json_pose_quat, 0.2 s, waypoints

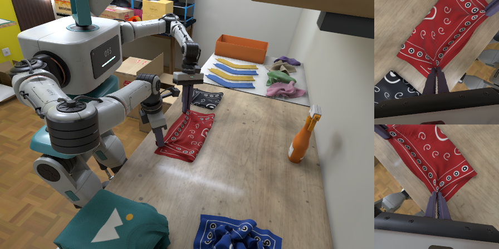R 366 -90 887, 12 18 -98, 53 -84 -10, 6. L 413 166 886, 5 -22 -97, -77 -63 10, 6. Base. Camera 546 -755 1466, -11 81 -58, 98 19 9
{"right": {"position": [0.366, -0.090, 0.887], "rotation": [0.073, -0.956, -0.271, -0.081], "gripper": 0.006}, "left": {"position": [0.413, 0.166, 0.886], "rotation": [0.089, 0.899, -0.422, 0.070], "gripper": 0.006}, "base": [0.000, 0.000, 0.000]}

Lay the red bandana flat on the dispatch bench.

{"right": {"position": [0.366, -0.092, 0.888], "rotation": [0.078, -0.955, -0.275, -0.083], "gripper": 0.040}, "left": {"position": [0.414, 0.168, 0.887], "rotation": [0.087, 0.901, -0.419, 0.070], "gripper": 0.040}}
